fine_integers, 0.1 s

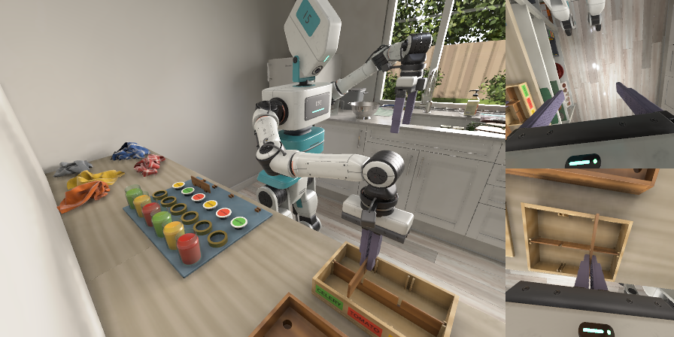R 566 -454 956, 0 5 -100, -100 1 0, 4. L 471 22 1181, 0 0 -100, 0 100 0, 128. Base. Camera 683 -926 1419, -66 62 -42, 70 71 -7
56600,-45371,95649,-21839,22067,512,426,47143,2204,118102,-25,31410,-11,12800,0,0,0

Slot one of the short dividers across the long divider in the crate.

56573,-45066,95748,-21619,22232,633,26,47142,2213,118100,-25,31409,-11,12800,-20,0,0
